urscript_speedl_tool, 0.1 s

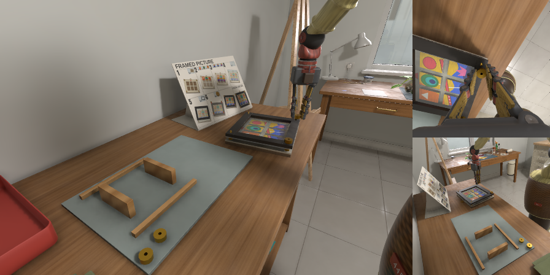R 368 296 814, 0 100 -1, 99 0 -11, 23. Base. Camera 1218, -1 44 90, 100 1 0

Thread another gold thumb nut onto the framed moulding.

speedl(in_tool([0.044, -0.001, 0.008, 0.00, 0.00, 0.00]), a=5)
rq_move(219)
set_base([0.000, 0.000, 0.00])
